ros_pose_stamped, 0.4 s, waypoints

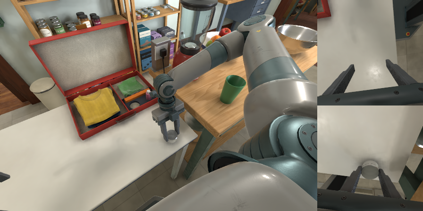R 357 -272 35, -26 0 -97, 1 -100 0, 53. L 425 294 142, 0 0 -100, -100 -1 0, 100. Base. Camera 120 -43 623, 54 -36 -76, -55 -83 0
right_pose: {position: {x: 0.3569, y: -0.2722, z: 0.0352}, orientation: {x: 0.991, y: 0.004, z: -0.131, w: 0.002}}
right_gripper: {position: 0.0534}
left_pose: {position: {x: 0.4249, y: 0.2942, z: 0.1421}, orientation: {x: -0.710, y: 0.705, z: 0.001, w: 0.001}}
left_gripper: {position: 0.0998}
base: {forward: 0.0000, left: 0.0000, turn_left: 0.000}

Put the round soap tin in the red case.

right_pose: {position: {x: 0.3699, y: -0.2681, z: 0.0664}, orientation: {x: 0.991, y: 0.004, z: -0.131, w: 0.002}}
right_gripper: {position: 0.0469}
left_pose: {position: {x: 0.4247, y: 0.2945, z: 0.1421}, orientation: {x: -0.710, y: 0.705, z: 0.001, w: 0.001}}
